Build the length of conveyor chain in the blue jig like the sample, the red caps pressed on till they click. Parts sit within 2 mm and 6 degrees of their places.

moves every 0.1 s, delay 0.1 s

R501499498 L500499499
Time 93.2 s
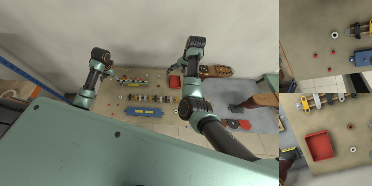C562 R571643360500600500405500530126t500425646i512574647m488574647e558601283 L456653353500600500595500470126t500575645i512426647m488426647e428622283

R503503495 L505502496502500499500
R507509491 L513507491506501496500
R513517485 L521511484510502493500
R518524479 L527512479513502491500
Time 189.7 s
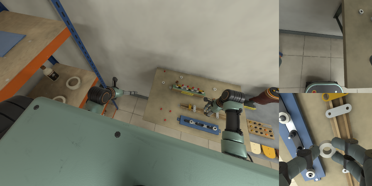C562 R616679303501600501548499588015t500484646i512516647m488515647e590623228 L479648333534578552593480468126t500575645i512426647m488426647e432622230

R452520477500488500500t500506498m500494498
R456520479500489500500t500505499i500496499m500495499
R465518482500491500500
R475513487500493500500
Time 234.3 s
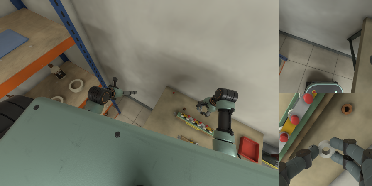C562 R610675307500600501487499599015t500483646i512514647m488515647e586624231 L479648333534578552593480468126t500575645i512426647m488426647e432622230

hold
hold
hold
B493498500
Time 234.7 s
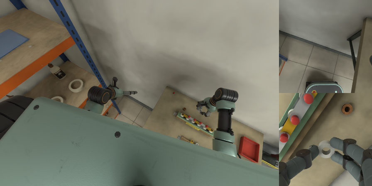C562 R610675307500600501487499599015t500483646i512514647m488515647e586624231 L479648333534578552593480468126t500575645i512426647m488426647e432622230

B481495500
B467490500
B455487500
B446484500
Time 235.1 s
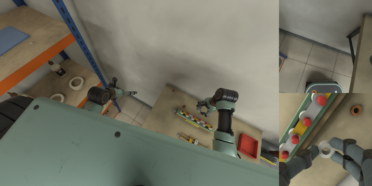C562 R610675305500600500487500599015t500483646i512514647m488515647e586624227 L479648331535578552593480469126t500575645i512426647m488426647e432622226

B439482500
B438481500
B439482501
B443484501
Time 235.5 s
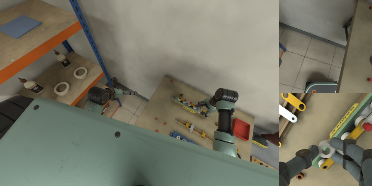C562 R610675307500600501487499599015t500483646i512514647m488515647e586624232 L479648333535578552593480468126t500575645i512426647m488426647e432622231

B448485500
B459488500
B471492500
B486496500
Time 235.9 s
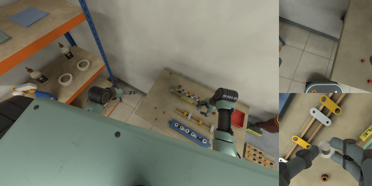C562 R610675308500600501487499599015t500483646i512514647m488515647e586624233 L479648334534578553593480468126t500575645i512426647m488426647e433622232

hold
hold
hold
hold
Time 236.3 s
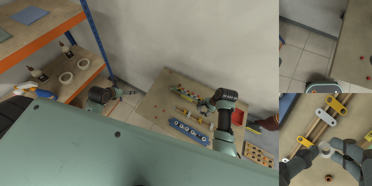C562 R610675306500600500487500599015t500483646i512514647m488515647e586624230 L479648332534578552593480469126t500575645i512426647m488426647e432622229

hold
hold
hold
hold
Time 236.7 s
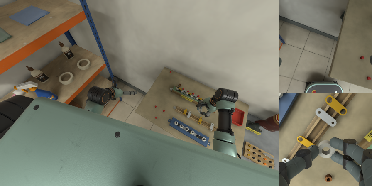C562 R610675307500600501487499599015t500483646i512514647m488515647e586624232 L479648333535578552593480468126t500575645i512426647m488426647e432622231

hold
hold
R500500489500505500500
R500502476500510500500
